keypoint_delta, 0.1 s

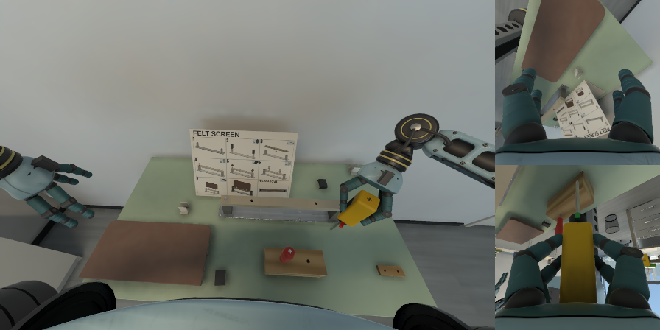R 273 404 174, -43 75 -49, 76 1 -65, 35, tips 19 -25 130, 19 26 131, -19 27 131, -19 -25 131. L -415 365 196, 15 98 10, -54 0 84, 112, tips 19 66 131, 19 -66 131, -19 -66 131, -19 66 131. Base. Camera 678, 0 78 63, 100 0 0

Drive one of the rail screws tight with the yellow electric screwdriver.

R557486524487499538443498540t500523491i500463482m500464483r500535483 L500500500499500500499500500 B500500500
